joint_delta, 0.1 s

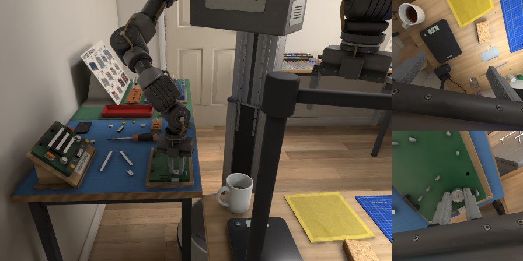R joints 54 0 -97 68 -68 -31 130, 414 -15 36, 0 0 -100, -41 91 0, 22. L joints -42 132 17 127 -46 6 152, 398 412 363, 0 0 -100, 0 100 0, 110. Torso joints 926. Camera 998 479 590, -72 -51 -47, -59 81 2

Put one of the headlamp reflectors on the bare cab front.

R499499499496503500497515 L500500500499500501499500
